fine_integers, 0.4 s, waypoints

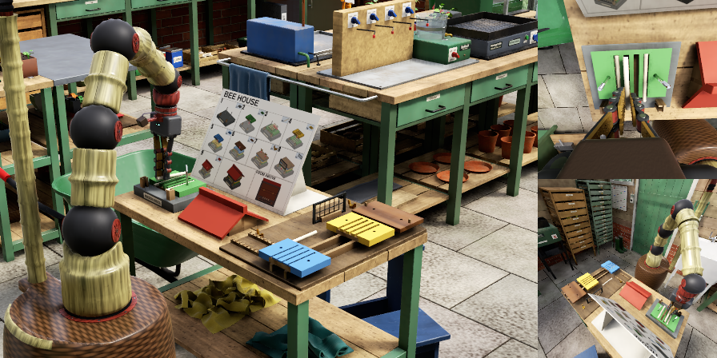R 478 376 81, -9 0 -100, 4 -100 0, 9. Base. Camera -760 -1544 952, 60 71 -37, 76 -65 -1
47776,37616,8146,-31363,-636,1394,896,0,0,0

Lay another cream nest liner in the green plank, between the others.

47880,37516,7256,-31362,-635,1394,901,1,3,0
